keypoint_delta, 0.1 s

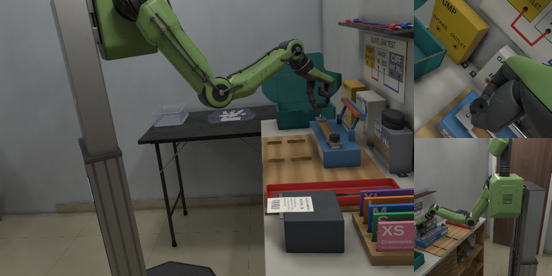R 351 328 1223, 0 100 0, 98 0 18, 11, tips 16 28 125, 15 64 125, 6 45 63, -11 43 55. Base. Camera 1317, -4 31 95, 99 12 0

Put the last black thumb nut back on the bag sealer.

R501506500511500501489500497t502518495i503483495m500500500r500500500 B500500500
